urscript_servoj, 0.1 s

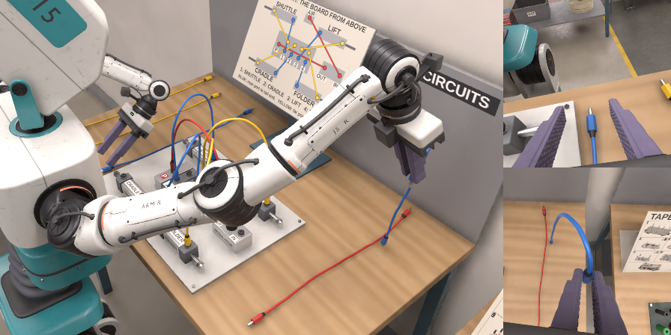R joints 128 45 -93 35 86 -102 -7, 571 -536 419, 40 -6 -91, -10 -100 2, 14. L joints 92 50 -117 92 123 -105 37, 279 306 47, -78 1 -63, 2 100 0, 62. Torso joints 385. Base. Camera -70 -924 1000, 45 62 -64, 81 -59 0
servoj([2.2364, 0.7916, -1.6230, 0.6133, 1.5091, -1.7791, -0.1158]) # right
rq_move(226) # right
servoj([1.6140, 0.8723, -2.0500, 1.6033, 2.1386, -1.8371, 0.6468]) # left
rq_move(132) # left
set_torso([0.385])
set_base([0.000, 0.000, 0.0000])

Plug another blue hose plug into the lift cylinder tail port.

servoj([2.2504, 0.7998, -1.6113, 0.6198, 1.5074, -1.7818, -0.0840]) # right
rq_move(255) # right
servoj([1.6134, 0.8712, -2.0500, 1.6014, 2.1387, -1.8375, 0.6459]) # left
